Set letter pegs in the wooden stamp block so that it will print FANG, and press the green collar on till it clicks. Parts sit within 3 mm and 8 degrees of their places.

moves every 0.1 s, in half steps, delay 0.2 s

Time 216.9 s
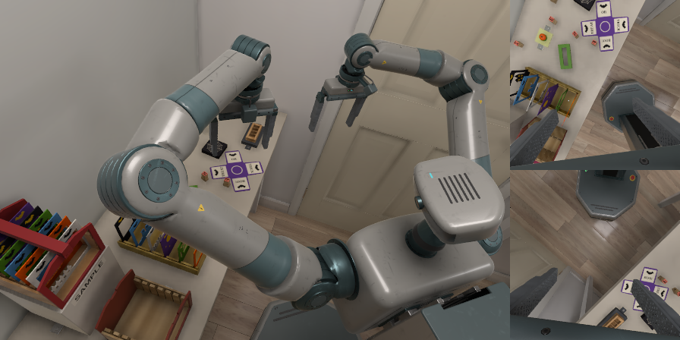C549 R584662442500600500404500471128e667609441 L509647394500600500596500529128e473589317

B503500509
B506501519
B509502529
B512502539
B515503548
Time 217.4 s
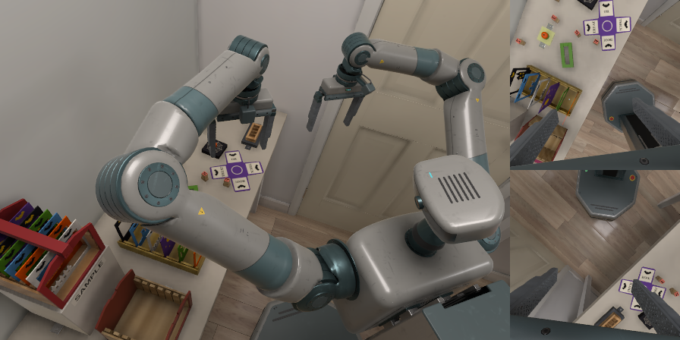C549 R579662442500600500405500468128e660609446 L506647391500600500595500532128e472589312

L502498498 B517503556
B520504563
B522504570
B523505575
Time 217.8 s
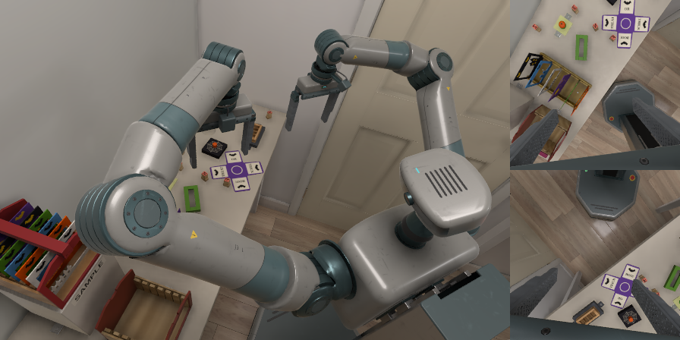C549 R557662441500600500411500454128e635609458 L492647381500600500589500546128e470589296

B524505578
B525505581
B525505583
R503498499 B525506583
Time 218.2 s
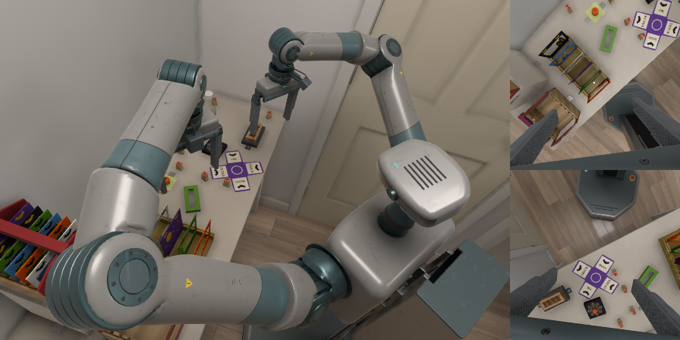C549 R525662435500600500423500436128e596609468 L475647361500600500577500564128e473589273

B525506582
B525505580
B523505576
B522505570
